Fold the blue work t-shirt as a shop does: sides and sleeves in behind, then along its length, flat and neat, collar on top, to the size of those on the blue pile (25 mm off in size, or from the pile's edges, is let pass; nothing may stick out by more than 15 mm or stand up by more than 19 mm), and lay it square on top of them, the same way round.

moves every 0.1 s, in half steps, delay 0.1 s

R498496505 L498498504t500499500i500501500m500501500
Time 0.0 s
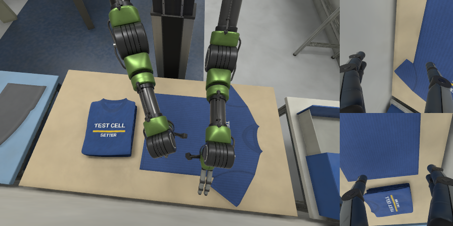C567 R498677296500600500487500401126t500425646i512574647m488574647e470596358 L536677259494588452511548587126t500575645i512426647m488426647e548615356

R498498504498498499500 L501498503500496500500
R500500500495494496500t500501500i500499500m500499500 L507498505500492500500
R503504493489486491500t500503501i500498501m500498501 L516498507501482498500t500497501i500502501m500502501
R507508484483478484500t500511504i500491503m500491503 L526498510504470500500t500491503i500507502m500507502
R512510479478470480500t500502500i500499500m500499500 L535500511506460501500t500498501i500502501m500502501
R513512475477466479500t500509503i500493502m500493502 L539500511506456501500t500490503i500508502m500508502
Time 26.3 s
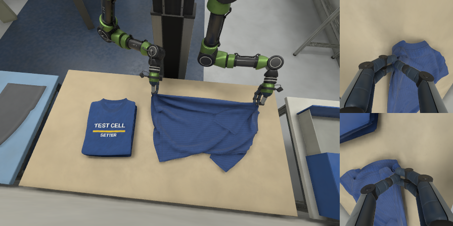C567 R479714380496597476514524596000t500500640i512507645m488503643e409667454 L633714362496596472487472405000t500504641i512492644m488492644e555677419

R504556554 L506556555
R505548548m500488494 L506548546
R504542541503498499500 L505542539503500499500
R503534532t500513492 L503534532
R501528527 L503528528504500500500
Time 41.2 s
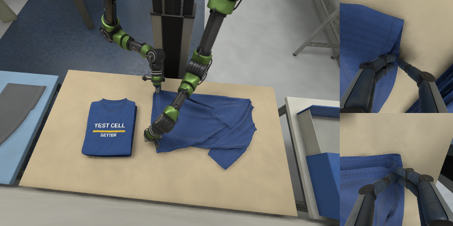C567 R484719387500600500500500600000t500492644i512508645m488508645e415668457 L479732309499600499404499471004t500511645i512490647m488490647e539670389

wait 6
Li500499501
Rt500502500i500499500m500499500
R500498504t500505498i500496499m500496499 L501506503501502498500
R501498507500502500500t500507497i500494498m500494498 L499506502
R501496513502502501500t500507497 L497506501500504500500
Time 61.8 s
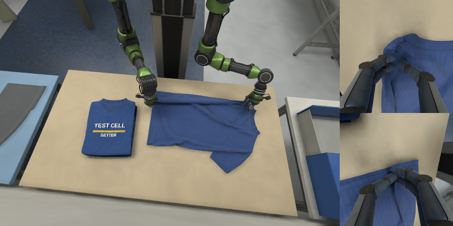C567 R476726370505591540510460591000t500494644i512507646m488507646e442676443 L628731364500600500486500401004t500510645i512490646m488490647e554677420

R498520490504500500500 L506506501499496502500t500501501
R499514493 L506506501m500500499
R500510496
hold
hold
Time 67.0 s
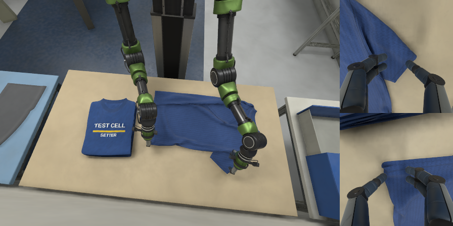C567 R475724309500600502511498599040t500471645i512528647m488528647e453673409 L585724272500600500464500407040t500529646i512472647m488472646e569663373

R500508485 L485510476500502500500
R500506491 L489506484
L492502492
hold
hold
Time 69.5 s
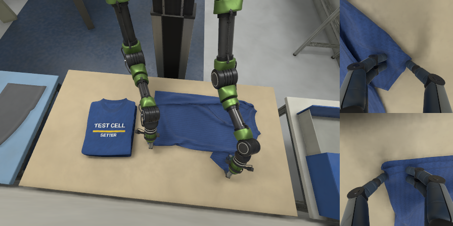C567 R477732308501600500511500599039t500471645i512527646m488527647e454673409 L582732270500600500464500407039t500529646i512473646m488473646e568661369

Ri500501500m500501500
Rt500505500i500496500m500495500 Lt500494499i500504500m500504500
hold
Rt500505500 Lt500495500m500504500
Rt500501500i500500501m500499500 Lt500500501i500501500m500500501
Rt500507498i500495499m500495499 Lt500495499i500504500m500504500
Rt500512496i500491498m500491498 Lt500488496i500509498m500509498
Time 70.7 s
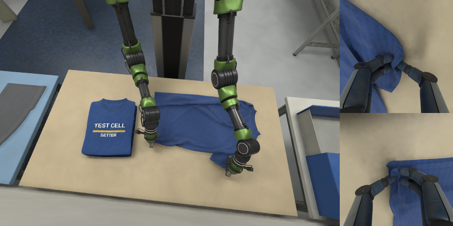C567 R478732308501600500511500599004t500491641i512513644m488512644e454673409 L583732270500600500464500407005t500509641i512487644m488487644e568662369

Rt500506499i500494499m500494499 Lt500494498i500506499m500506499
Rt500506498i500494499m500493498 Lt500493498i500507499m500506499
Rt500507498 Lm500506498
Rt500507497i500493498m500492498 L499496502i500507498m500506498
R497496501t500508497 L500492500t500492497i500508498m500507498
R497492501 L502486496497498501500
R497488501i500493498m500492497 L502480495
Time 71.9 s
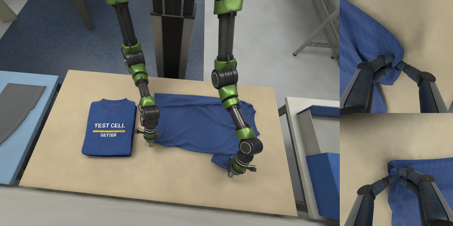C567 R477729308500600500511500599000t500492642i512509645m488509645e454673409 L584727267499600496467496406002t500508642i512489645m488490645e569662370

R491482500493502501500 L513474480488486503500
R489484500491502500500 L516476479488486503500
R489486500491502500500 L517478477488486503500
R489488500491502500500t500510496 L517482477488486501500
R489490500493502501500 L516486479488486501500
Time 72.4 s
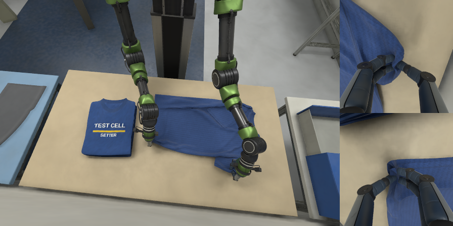C567 R475726308500600495512505599000t500492642i512509645m488509645e453674411 L587722263497599488477488404001t500508642i512489645m488490645e570661369

R490492498m500491496 L514490482491488500500
R492494499496500500500 L510494487493492501500
R494496499 L507496490496494500500
R496498500497500501500 L504496495
hold
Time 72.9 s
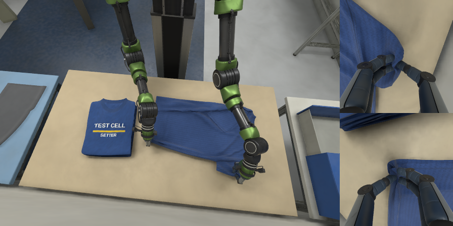C567 R474725307500600492512508599000t500492643i512509645m488509645e452674412 L589721259497599483483483403001t500508642i512489645m488490645e570661369

hold
R498498504
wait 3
L499496502
R499498502498500499500 L498492504498500499500
R498496504 L499484506
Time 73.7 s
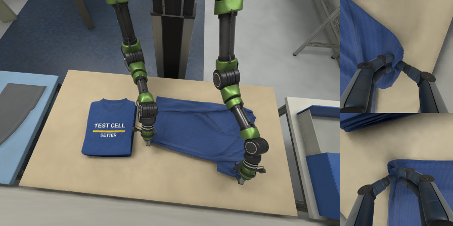C567 R474725307499600492513508599000t500492643i512509645m488509645e452674412 L590721259497598483484483403001t500508642i512489645m488490645e570661369

R498496505496500500500 L500478511497500501500
R499494508 L500468515496500500500
R499492508496500500500 L500462520
R500490509494500499500 L502454525496500500500
R500490511493500501500 L503446532495498502500
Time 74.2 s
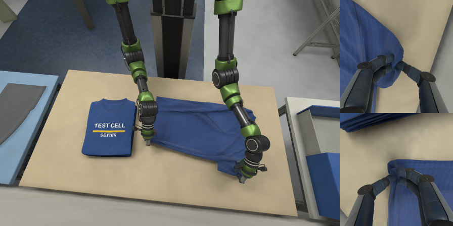C567 R474724308499599489513511599000t500492643i512509645m488509645e452675414 L590716261497598481484481403001t500508642i512489645m488490645e570663372

R501490513491500500500 L504442541493498501500
R500488515490500502500 L504436550493500501500
R500488520488500501500 L505434559493500501500
R500488520488500501500 L508434567491500500500
R501490522488500501500 L506440575491498500500
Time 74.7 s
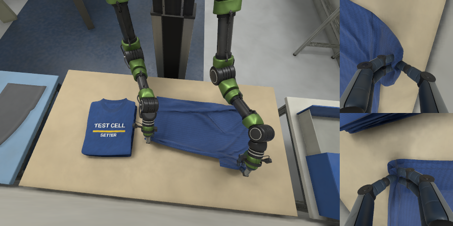C567 R474722310498599483512517598000t500492643i512509645m488509645e451676420 L591705269497597476485476404001t500508642i512489645m488490645e569668382

R501492522488500501500 L508446580491498500500
R501492522488500501500 L509452587492498503500
R500494524489500500500 L509458589492500503500
R500496524489500500500 L511468594490500502500
R502498525488500501500 L510476596491500500500
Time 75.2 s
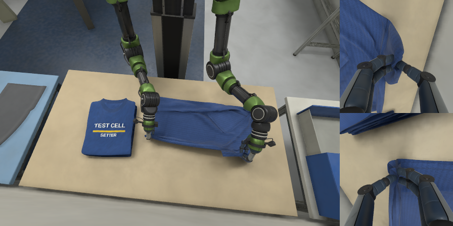C567 R475721314497597476512524596000t500492643i512509645m488509645e449676426 L593695285496595470486470406001t500508642i512489645m488490645e566673396

R502498525488500501500 L510484601491500500500
R502502525488500501500 L510492601493500501500
R502502525488500501500 L510502601493498501500
R500506524488500501500 L510512601493498501500
R501506522488500501500 L510522601491498500500
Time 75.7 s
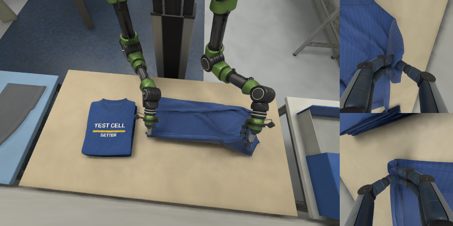C567 R475721318496595468512532594000t500492643i512509645m488509645e446677433 L596693304495593464487464408001t500508642i512489645m488490645e560676413

R501508522488500501500 L511530599490500502500
R501508522488500501500 L510538596490500502500
R501510522488500501500i500492497 L510546592491500500500
R502512521488500501500 L509554587491498500500
R503514519489500500500 L508560580493498501500
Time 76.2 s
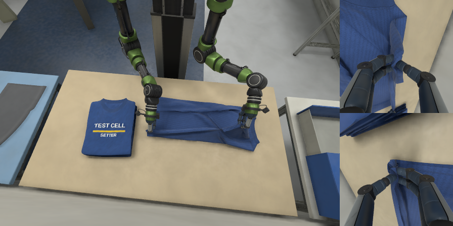C567 R476723322495592461512539591000t500492643i512509645m488509645e444676439 L598700323494591458487458410001t500508642i512489645m488491645e549676428

R501514518491500500500 L507564573493498501500
R500514515491500500500 L507564564493500501500
R501512513491500500500 L506564555
R501512512491500500500 L506560546494500499500
R502510510493500501500 L503558538496498500500
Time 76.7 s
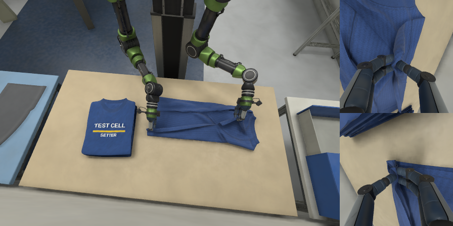C567 R476725325495589455512545588000t500492643i512509645m488509645e442676442 L600713336494589454488454412001t500508642i512489645m488491645e539674433

R500510509493500501500 L503552532496498500500
R499508508 L502548525
R499508506496500500500 L502542521497500501500
R499506506496500500500 L502534516497500501500
R500506504 L501526512
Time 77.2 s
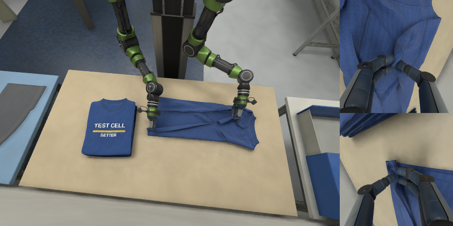C567 R476727326494587452511549587000t500492643i512509645m488509645e441676444 L600723341494587452489451413001t500508642i512489645m488491645e536673433

L500520509
L501512507498500499500
R499500502 L500508504
hold
hold
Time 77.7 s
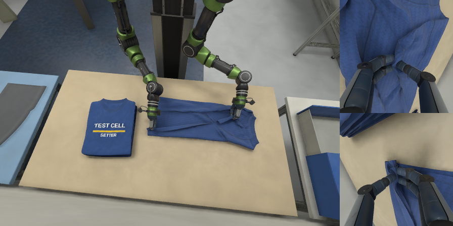C567 R476728326494587451511550586000t500492643i512509645m488509645e441676444 L601726342494587451489450414001t500508642i512489645m488491645e536673433

hold
hold
L500492500
R500498500 L500486496
R500496500 L498472490
R499494497 L496460481
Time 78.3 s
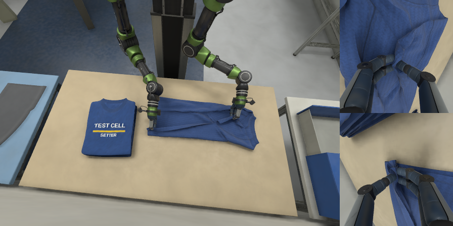C567 R476728326494587451511550586000t500492643i512509645m488509645e441676444 L600725341494587451489450414001t500508642i512489645m488491645e536673433

R500492496 L493444471502500501500
R499490493 L492432459
R499488493502500501500 L491422446504500500500
R498488490 L489416432
R498488490 L487418422504500500500
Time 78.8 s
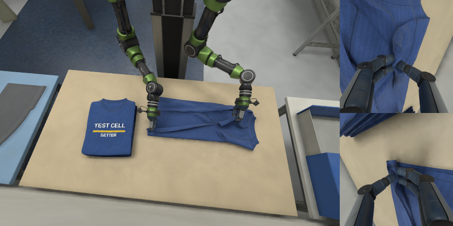C567 R476726325494587451511549586000t500492643i512509645m488509645e441676443 L599712333494588453489452413001t500508642i512489645m488491645e541674433

R499488488503500499500 L485424415
R499488488 L485432410503500499500
R499488488503500499500 L484440408503500499500
R497490488 L484450403503500499500
R497490488503500499500 L484460403503500499500
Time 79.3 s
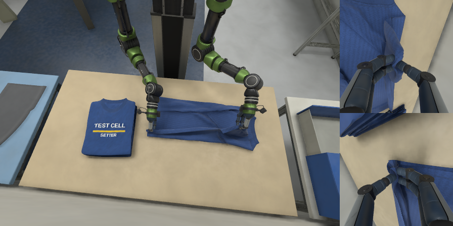C567 R476724322494588453511548587000t500492643i512509645m488509645e443676441 L596699315494589455488455412001t500508642i512489645m488491645e552676424

R499492488 L485470406502500501500
R499492488502500501500 L486478413502500501500
R498494490502500501500 L486484424502500501500
R497494492 L487490435503500499500
R498496495 L489494447
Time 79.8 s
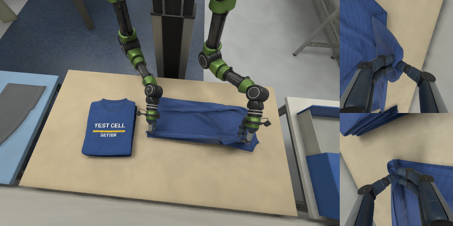C567 R476723320494589454511546588000t500492643i512509645m488509645e444676439 L593695298494590457488457411001t500508642i512489645m488491645e560676411

R499496497 L493496457
R499498497 L494498469
R498498499 L496498481500500500500
L496500494
L498498504
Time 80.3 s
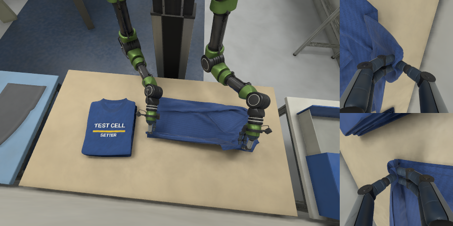C567 R476723319494589454511546588000t500492643i512509645m488509645e444677438 L592695291494590458488457410001t500508642i512489645m488491645e562676406

R500498504 L502498516
R499500506 L502496525
R500500509 L503498537
R499502508 L504500545497500501500
R500502509 L506504555
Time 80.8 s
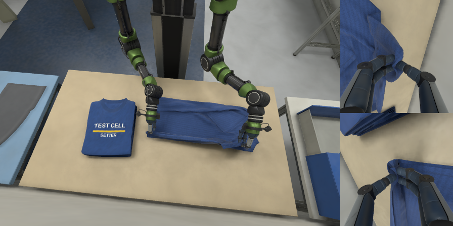C567 R476723320494589454511546588000t500492643i512509645m488509645e444676439 L593695296494590458488457410001t500508642i512489645m488491645e561676410

R500502511 L507506562496498500500
R501504512497500501500 L507512573
R501504513 L508518580496500500500
R501506513 L508526585
R501506513498500499500 L508532585496500500500
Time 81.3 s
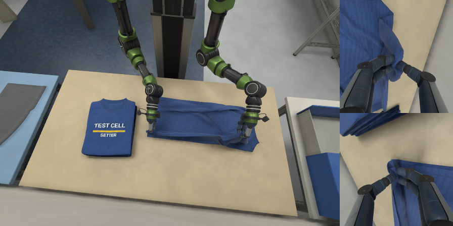C567 R476724321494588453511547587000t500492643i512509645m488509645e443676440 L595698310494589455489455412001t500508642i512489645m488491645e555677421

R501508513498500499500 L507540582
R501508513 L508546580496500500500
R501510513497500501500 L508552576
R501510513 L508558571497500501500
R500510511496500500500 L507562564497500501500
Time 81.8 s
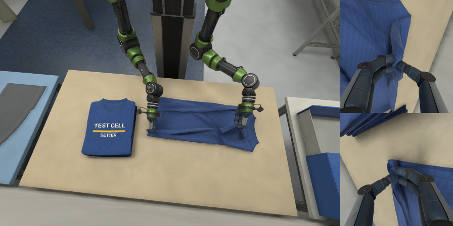C567 R476726324494588452511548587000t500492643i512509645m488509645e442676442 L597707325494588453489453413001t500508642i512489645m488491645e545675431

R500508511 L507562558
R500508509 L506560551498500499500
R500508509 L505558544498500499500
L502554534
R499506506 L503546528497500501500
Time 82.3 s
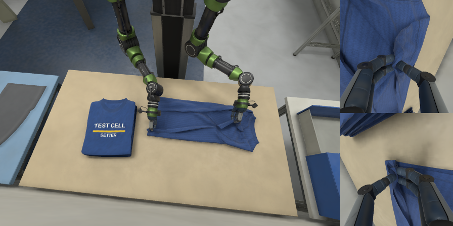C567 R476728325494587451511550586000t500492643i512509645m488509645e441676443 L598719334494587452489451413001t500508642i512489645m488491645e539674434

R499504506497500501500 L502540521
R500504504 L502532516
R500502504 L501522512498500499500
L500514509
hold
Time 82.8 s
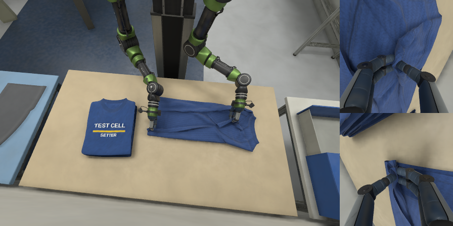C567 R477728326494586450511550586000t500492643i512509645m488509645e441676443 L598726337493587450489450414001t500508642i512489645m488491645e538674434

R499500502
L499500502
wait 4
Rt500505497i500497498m500496498 Lt500497499i500503498m500502499
Rt500494501i500506501m500505501 Lt500508502i500495500m500493501
Rt500486502i500513501m500512501 Lt500515503i500489501m500487502
Rt500485503i500513502m500513502 Lt500516503i500488502m500487502
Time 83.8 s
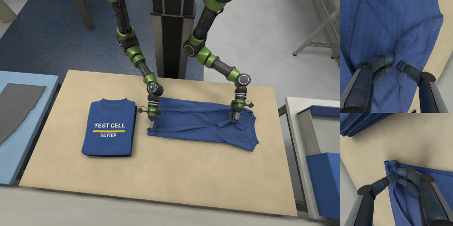C567 R476729326493586450511550586005t500489643i512511645m488511645e441676443 L598726337493587450489450414007t500512643i512487645m488488645e538674434

Ri500509501m500509501
Rt500496501 Lt500504500i500496500m500496500
Ri500501500m500501500 Li500499500m500499500
hold
R500500504503500499500 L500500504
R499500506 L501500507503500499500
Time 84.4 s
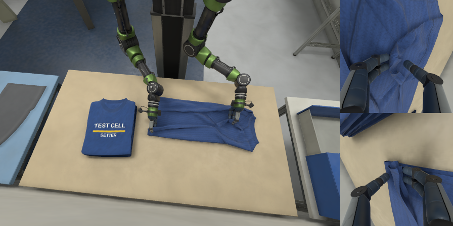C567 R477729326494586450511550586028t500477646i512522647m488522647e441676443 L598726337493587450489450414030t500524645i512477647m488477646e538674434

R501500513507500499500 L501500513507500499500
R501500518512500499500 L501500518512500499500
R504500526519500497500 L502500525516500498500
R504500530523500497500 L502500529519500497500
R502500534528500497500 L503500532521500496500
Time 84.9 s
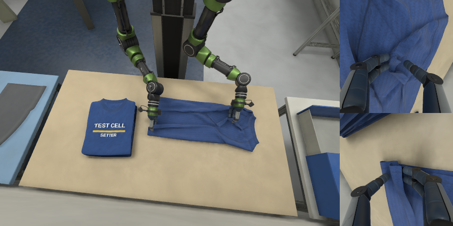C567 R477729329495591458512542590028t500477646i512522647m488522647e441676444 L599727341494590457488457411030t500524645i512477647m488477646e537674434

R502498534530500496500 L503498532523500497500
R503496532528500497500 L504496530523500497500
R504492530523502497500 L505492528521500498500
R503484528519502497500 L504482526516502498500
R504472526514504498500 L505472524514502498500
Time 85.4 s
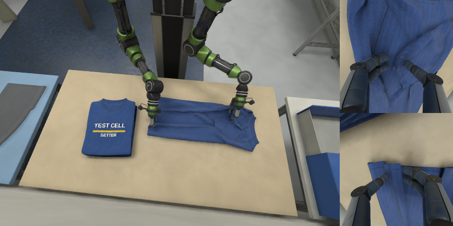C567 R478728336497597474513526596028t500477646i512522647m488522647e441676443 L600726347496595470488470405030t500524645i512477647m488477646e537673434

R502458525512504499500 L506460520512504499500
R503448523512504499500 L507454518512504499500
R503446519 L507454514509504500500
R501450513507502499500 L506456511507502499500
R500462509504502500500 L503466508505502498500
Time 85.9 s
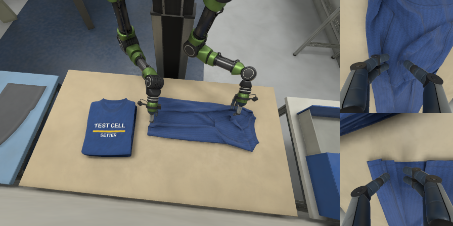C567 R478719340497598481515519597028t500477646i512522647m488522647e441676443 L601718350497597477485477404030t500524645i512477647m488477646e538674433

R499474506504502500500 L502476505
R500484504
L499494502502500501500
hold
L499498502
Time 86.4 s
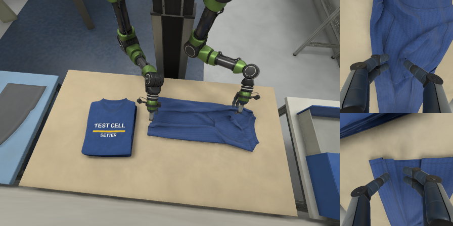C567 R478716341497599483516517597028t500477646i512522647m488522647e442676442 L601715351497598479484479403030t500524645i512477647m488477646e539674433

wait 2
R499500502498502499500t500492500i500508500m500508500 Lt500507500i500493500m500493500
R499500502499504497500 L498498499
R500498500499510497500 L498498499500502500500
R498496499500516496500 L496498498
R499494497500524496500 L495498498500504500500
